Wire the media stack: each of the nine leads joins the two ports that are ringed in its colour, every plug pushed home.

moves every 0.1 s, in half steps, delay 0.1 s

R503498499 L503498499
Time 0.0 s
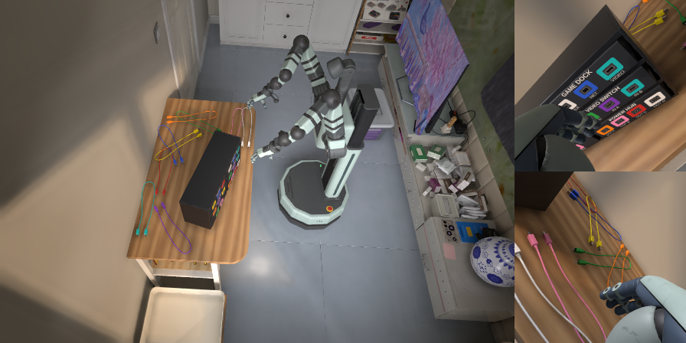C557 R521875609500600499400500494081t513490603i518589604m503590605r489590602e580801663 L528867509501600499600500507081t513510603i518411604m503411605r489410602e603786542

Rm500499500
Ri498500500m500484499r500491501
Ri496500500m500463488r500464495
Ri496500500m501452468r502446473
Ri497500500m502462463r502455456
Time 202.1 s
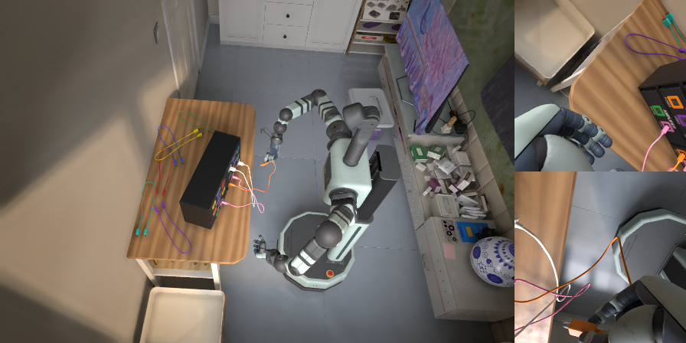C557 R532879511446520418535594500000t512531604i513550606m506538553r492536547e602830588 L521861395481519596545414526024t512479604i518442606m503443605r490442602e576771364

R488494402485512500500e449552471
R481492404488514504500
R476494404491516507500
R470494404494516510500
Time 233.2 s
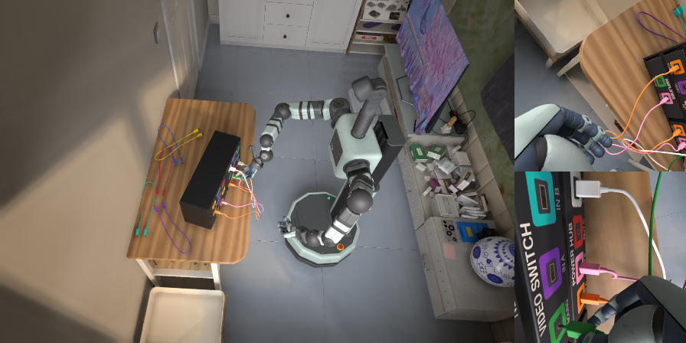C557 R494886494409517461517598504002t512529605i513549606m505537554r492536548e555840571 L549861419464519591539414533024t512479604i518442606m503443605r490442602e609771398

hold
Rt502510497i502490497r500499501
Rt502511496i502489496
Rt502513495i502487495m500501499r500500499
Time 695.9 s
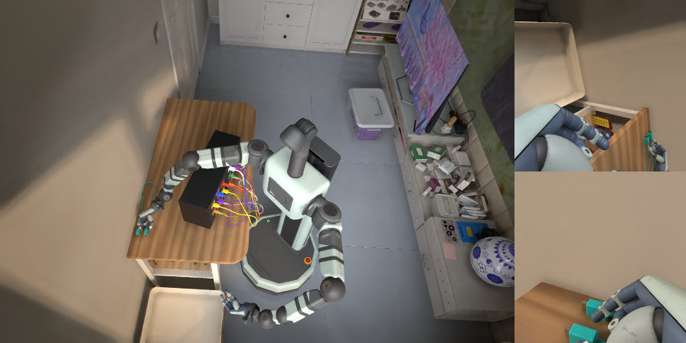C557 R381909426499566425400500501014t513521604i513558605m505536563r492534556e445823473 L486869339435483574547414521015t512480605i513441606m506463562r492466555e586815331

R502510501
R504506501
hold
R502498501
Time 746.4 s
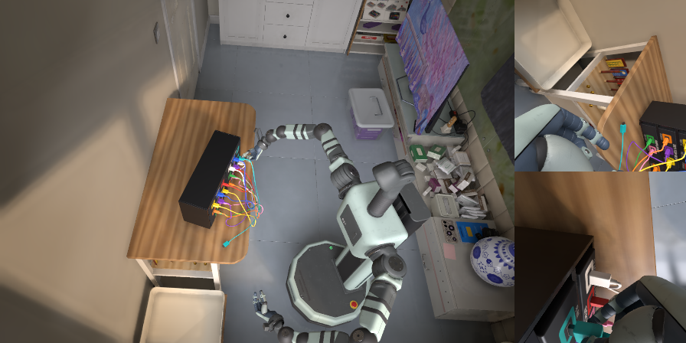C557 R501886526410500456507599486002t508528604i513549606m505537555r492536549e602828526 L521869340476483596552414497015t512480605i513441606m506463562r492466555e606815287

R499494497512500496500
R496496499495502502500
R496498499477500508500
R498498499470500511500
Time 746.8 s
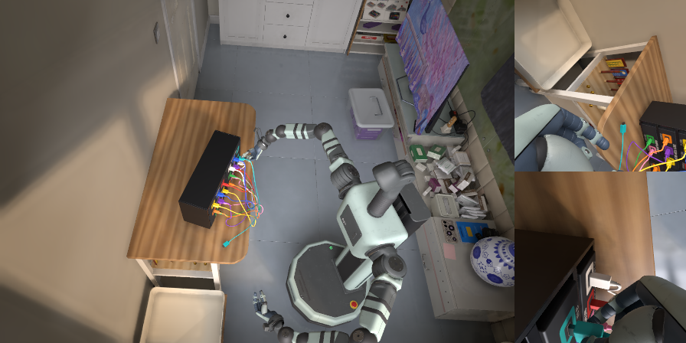C557 R501887525410500456507599486002t508528604i513549606m505537555r492536549e602828526 L521869340476483596552414497015t512480605i513441606m506463562r492466555e606815287

R498498499472500510500
R499496497489500506500
R499494497504500500500t505507498i501491497r500499501
R499492497512500496500
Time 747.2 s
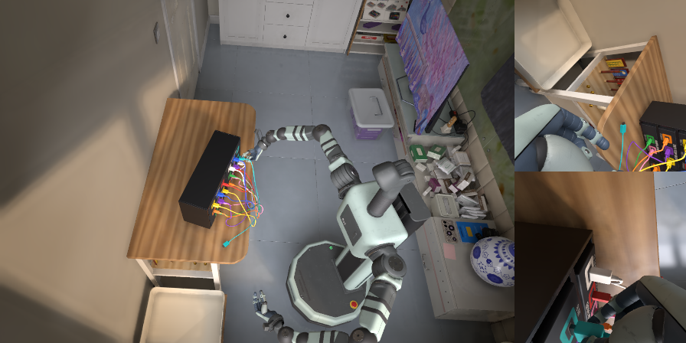C557 R500887526411489456502596473002t508528604i513549606m505537555r492536549e600830525 L521869340476483596552414498015t512480605i513441606m506463562r492466555e606815287

R499492497517500496500
R499494497
hold
hold
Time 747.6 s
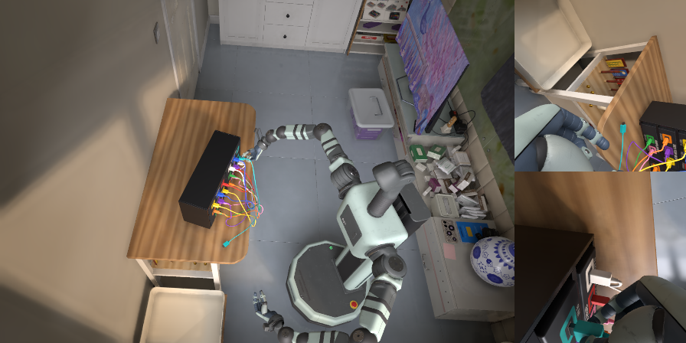C557 R501886525410495456505598481002t509528604i513549606m505537555r492535550e601828526 L521869340476483596552414497015t512480605i513441606m506463562r492466555e606815287

R500496496503508499500t504509498i502490497
R501496492505516498500t504512496i502486495r500501499e520498504
R502496490507518499500t504513496m500500499r500501498
R501496492507516499500m500500498
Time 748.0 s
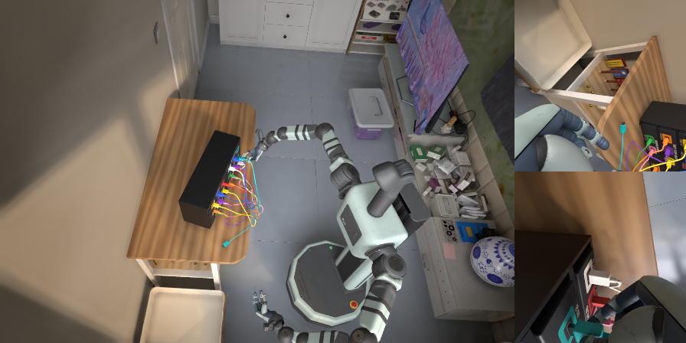C557 R501887525407498462504598483002t510528604i513548606m505537555r492535549e604828526 L521869340476483596552414497015t512480605i513441606m506463562r492466555e606815287

R500494494510508497500
R499494497510502497500
R500496500495500502500
R499496502484500507500
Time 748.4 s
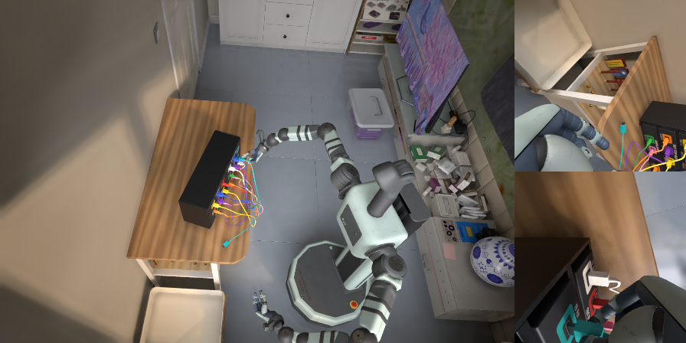C557 R501886524405501467505599488002t510528604i513548606m506537553r492536548e606828527 L521869340476483596552414497015t512480605i513441606m506463562r492466555e606815287

R499498502495500502500
R499498502510500497500
R498498499504500500500
R496500499492500503500
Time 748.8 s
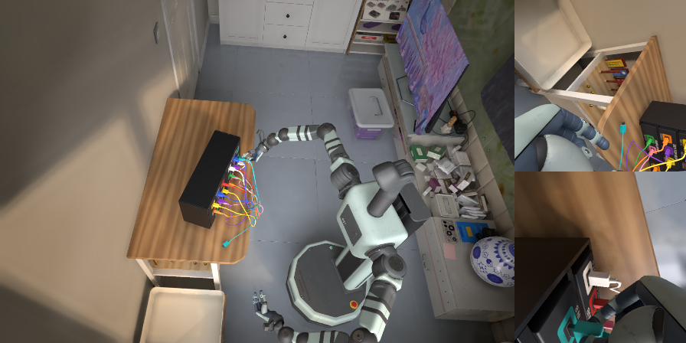C557 R501887525405499467504599485002t510528604i513548606m506537553r492536548e606829527 L521869340476483596552414497015t512480605i513441606m506463562r492466555e606815287

R496498499497500501500
R498494499507500499500
R498494499
R497496501500502500500
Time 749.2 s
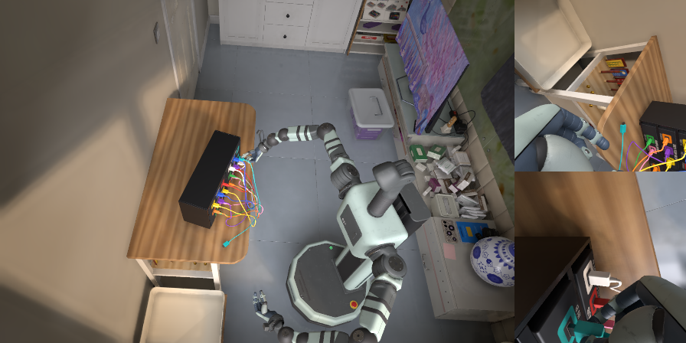C557 R500887525405499467504599486002t509528604i513548606m506537553r492536548e606829527 L521869340476483596552414497015t512480605i513441606m506463562r492466555e606815287

hold
R497496501499500502500
hold
hold
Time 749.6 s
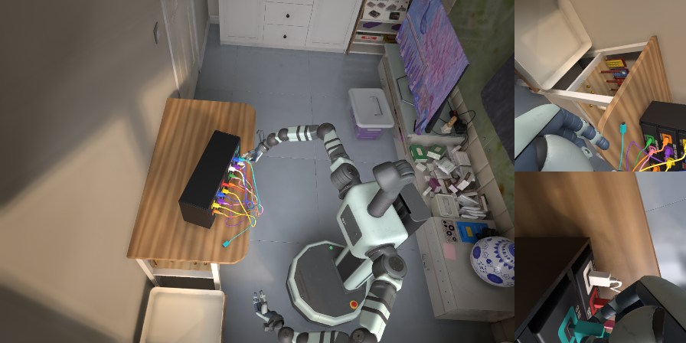C557 R500887525405499468504599485002t509528604i513548606m506537553r492536548e606829527 L521869340476483596552414497015t512480605i513441606m506463562r492466555e606815287

R501496498
R503496497
R505498498
R505498498
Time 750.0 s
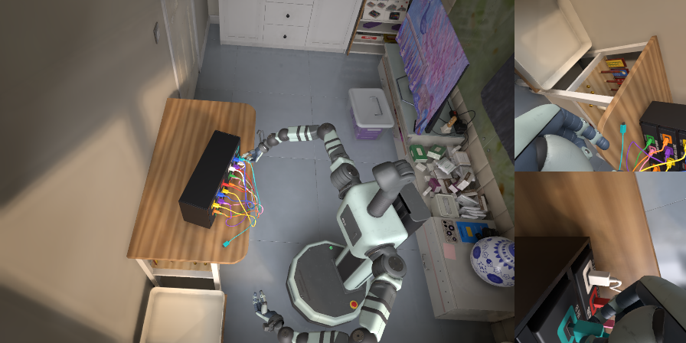C557 R501887525405499468504599485002t510528604i513548606m506537553r492536548e606829527 L521869340476483596552414497015t512480605i513441606m506463562r492466555e606815287

hold
hold
hold
R503498497
hold
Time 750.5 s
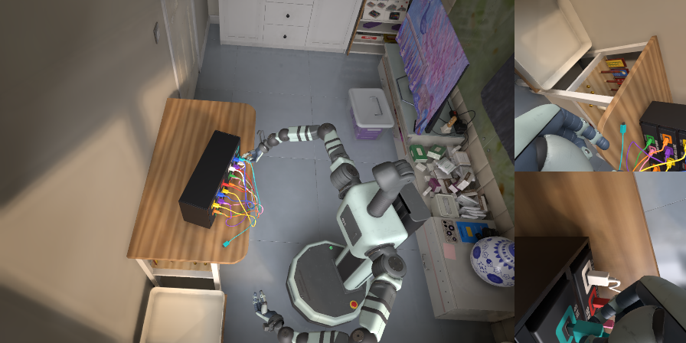C557 R501887525405499468504599485002t510528604i513548606m506537553r492536548e607829527 L521869340476483596552414497015t512480605i513441606m506463562r492466555e606815287

R503498499
hold
R500498500
hold
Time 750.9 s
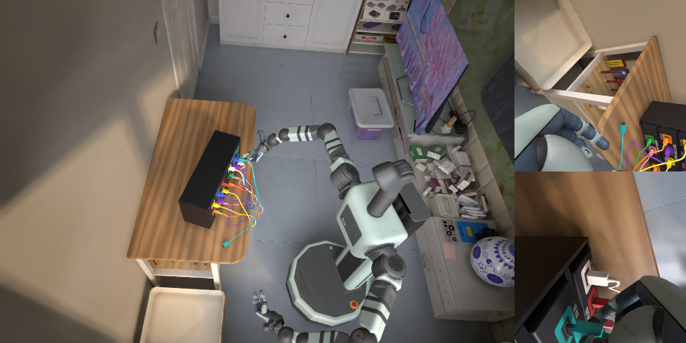C557 R501887524405499468504599485002t510528604i513548606m506537553r492536548e607829527 L521869340476483596552414497015t512480605i513441606m506463562r492466555e606815287

R500498500
R498498499
R498498499
R498498499
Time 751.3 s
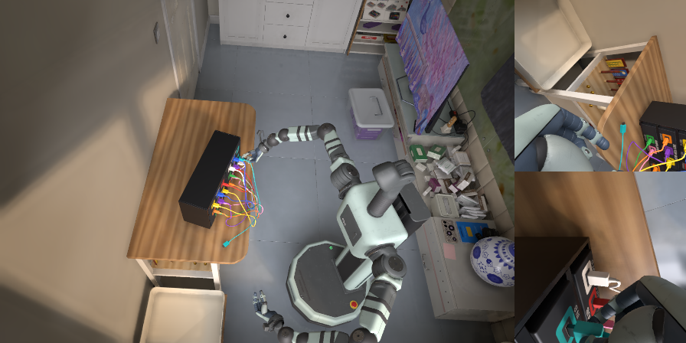C557 R501887525405499468504599485002t510528604i513548606m506537553r492536548e606829527 L521869340476483596552414497015t512480605i513441606m506463562r492466555e606815287

R497498501
hold
R496496500
hold
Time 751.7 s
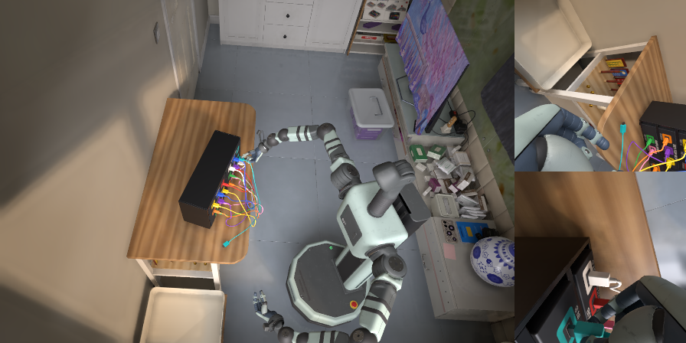C557 R500887525405499468504599485002t509528604i513548606m506537553r492536548e606829527 L521869340476483596552414497015t512480605i513441606m506463562r492466555e606815287

hold
R500496500499500497500
R505494498498500495500
R508494497499500493500
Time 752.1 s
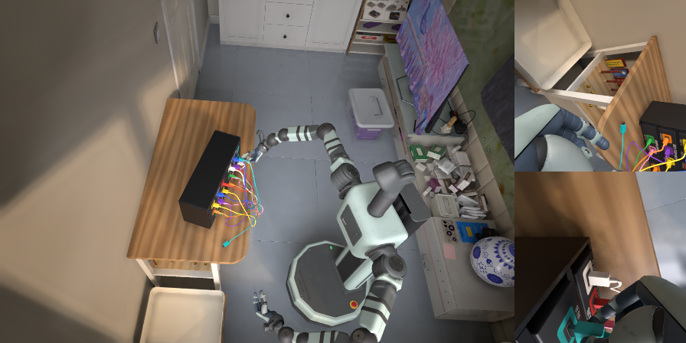C557 R500887525405499468505599484002t509529604i513548606m506537553r492536548e606829527 L521869340476483596552414497015t512480605i513441606m506463562r492466555e606815287

R510496497498500495500
R507496499499500497500
hold
hold
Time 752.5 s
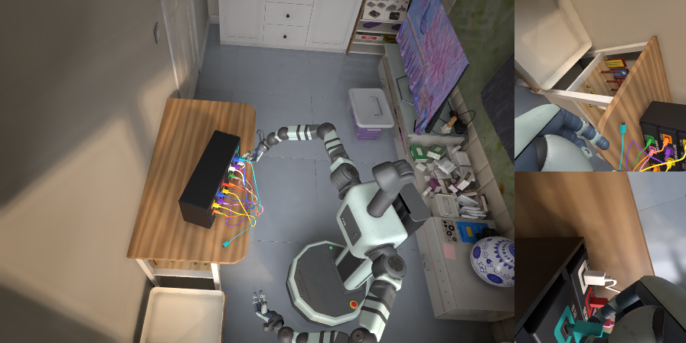C557 R501886524405502468508598483002t510528604i513548606m506537553r492536548e606828527 L521869340476483596552414497015t512480605i513441606m506463562r492466555e606815287

hold
R503500499
R503502499
hold
hold
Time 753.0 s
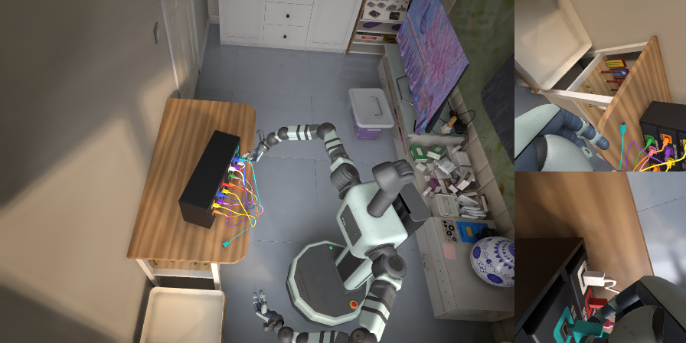C557 R501887524405503468509598483002t510528604i513548606m506537553r492536548e606828527 L521869340476483596552414497015t512480605i513441606m506463562r492466555e606815287

hold
R503494499
R502494501
hold
hold
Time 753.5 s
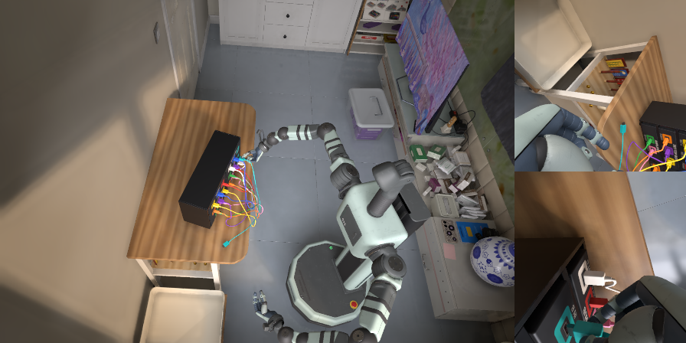C557 R501886525405503468508598483002t510528604i513548606m506537553r492536548e606828527 L521869340476483596552414497015t512480605i513441606m506463562r492466555e606815287

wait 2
R500496500
hold
R500498500
R498498499
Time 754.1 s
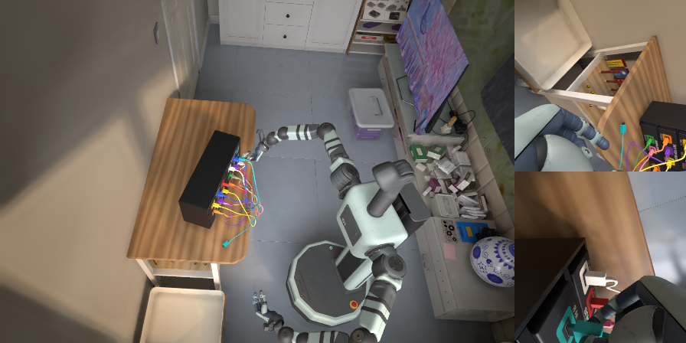C557 R501886525405503468509598483002t510528604i513548606m506537553r492536548e606828527 L521869340476483596552414497015t512480605i513441606m506463562r492466555e606815287

hold
R497496501
hold
R496496500
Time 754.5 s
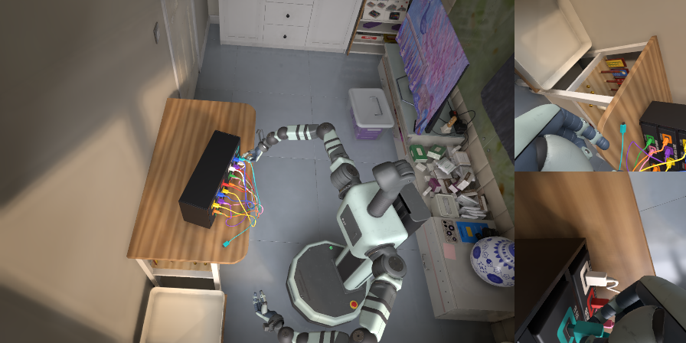C557 R501886525405503468509598483002t509528604i513548606m506537553r492536548e605828527 L521869340476483596552414497015t512480605i513441606m506463562r492466555e606815287

hold
R496494500
hold
R496494500
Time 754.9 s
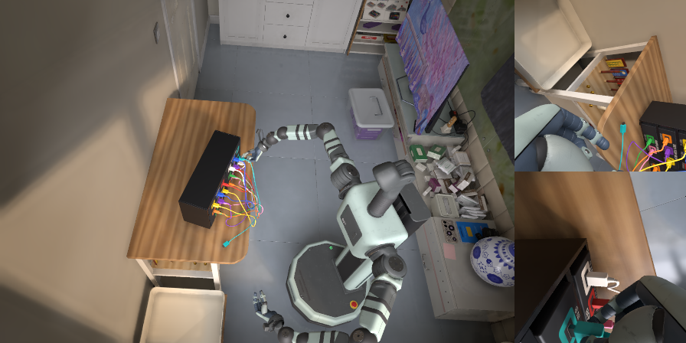C557 R500886525405503467509598483002t509528604i513548606m506537553r492536548e605828527 L521869340476483596552414497015t512480605i513441606m506463562r492466555e606815287

hold
hold
R496496500497500501500t505517494i503481492
R496496500495500502500t505519493i504480491r499500499
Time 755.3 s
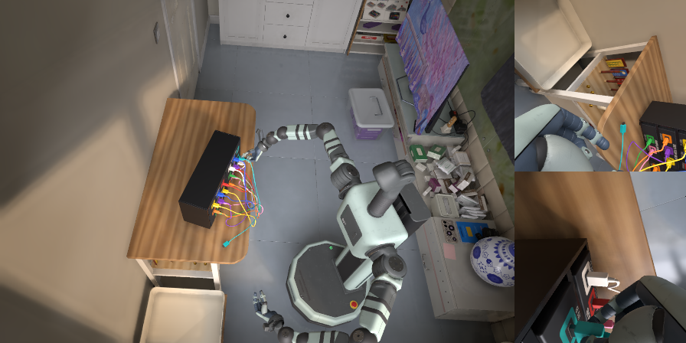C557 R500886525406503467509598483002t509529604i513548606m506537553r492536548e604828527 L521869340476483596552414497015t512480605i513441606m506463562r492466555e606815287

R494494500i503479491
R493494501
R493492501504502500500
R491490501509502499500
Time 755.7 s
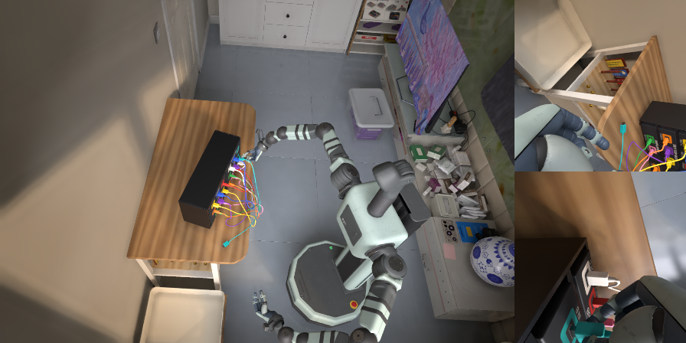C557 R500887525406502467509598481000t508530604i515548606m505537553r491536547e604828526 L521869340476483596552414497015t512480605i513441606m506463562r492466555e606815287

R491492501497500503500
R491494501484500507500
R491492501493500506500
R491490501506500502500
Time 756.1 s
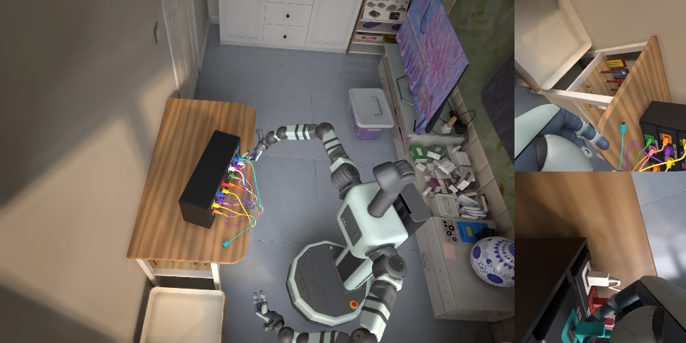C557 R500886526405501467509597478000t507530603i515548606m505537553r491536547e603828526 L522869340476483596552414497015t512480605i513441606m506463562r492466555e606815287

R491490501506500500500
hold
hold
hold
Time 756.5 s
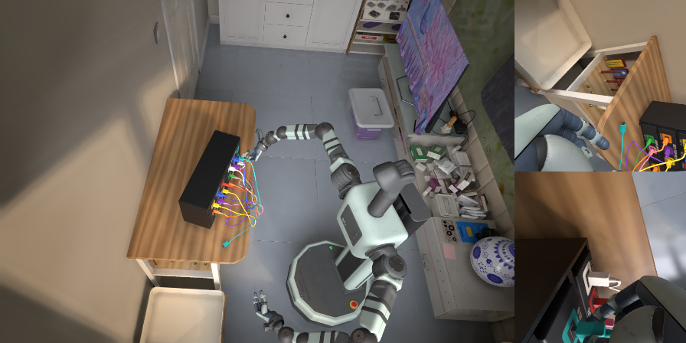C557 R500886526406502467509598480000t507530603i515548606m505537553r491536547e603827526 L522869340476483596552414497015t512480605i513441606m506463562r492466555e606815287

R492490499492504499500
R493490497485506494500
R493490497483504493500
R492488499485504494500
